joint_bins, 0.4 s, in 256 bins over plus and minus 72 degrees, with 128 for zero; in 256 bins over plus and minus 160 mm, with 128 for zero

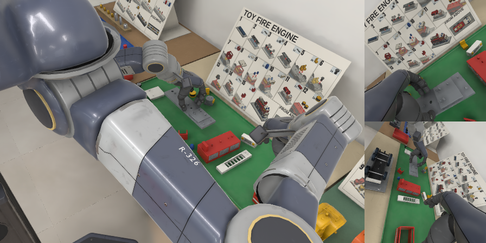R joints 78 81 -102 94 112 -55 -57, 441 -288 191, 0 0 -100, 47 89 0, 96, tips 15 -9 124, 24 101 126, 6 103 125, -10 40 66, -22 39 60. L joints 24 17 -59 94 -8 -73 39, 488 66 78, 0 0 -100, -100 -2 0, 37, tips 14 -22 124, 23 -72 125, 6 -75 125, -10 -42 59, -21 -41 54. Torso joints 693. Base. Camera -5 -564 748, 43 59 -68, 81 -58 1

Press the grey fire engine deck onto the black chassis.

128 128 128 128 128 128 128 254 128 128 128 128 128 128 128 128 128 128 128 128 128 128 128 124 100 120 151 101 118 130 57 128 124 126 127 130 127 129 130 127 128 127 126 128 127 127 128 128 128 128
